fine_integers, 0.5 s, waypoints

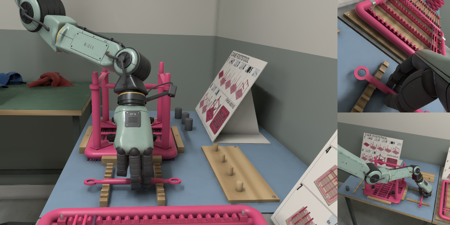R 584 -421 28, -1 12 -99, 8 -99 -12, 11, tips 20 41 149, 31 71 151, 8 71 151, -13 49 80. Base. Camera 630 -1100 372, 2 96 -27, 100 -1 3
58422,-42084,2823,-30151,-1275,66,1095,1959,4095,14924,3076,7103,15060,814,7098,15059,-1340,4886,7988,0,0,0

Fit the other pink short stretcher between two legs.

58412,-42022,2834,-30167,-1169,127,0,2067,5416,14460,2983,6519,14829,816,6568,14725,-1340,4892,7419,14,0,-2
